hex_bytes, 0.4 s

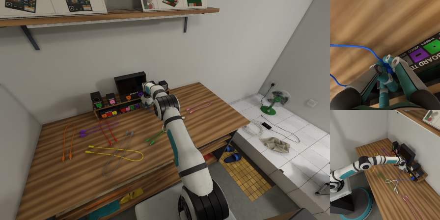R -155 740 849, -13 95 28, -42 -30 86, 25, tips 0 28 100, 8 -6 148, 13 8 150, -13 11 151, -10 -5 148. Base. Camera 783, 0 68 73, 100 0 0

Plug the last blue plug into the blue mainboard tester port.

8067C57E8800800800ED48008008007FD8257EB8008008008008008008268197E7800800800
